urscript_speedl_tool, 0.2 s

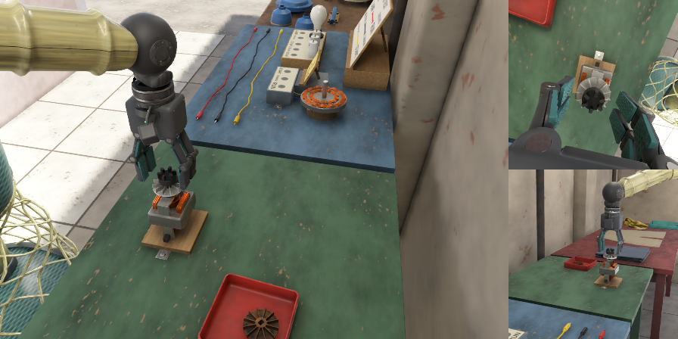R -156 454 562, -1 100 -1, -96 0 26, 67. Camera 1389, 0 63 78, 100 0 0

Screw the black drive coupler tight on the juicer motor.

speedl(in_tool([0.004, 0.004, -0.079, 0.00, 0.00, 0.00]), a=5)
rq_move(103)
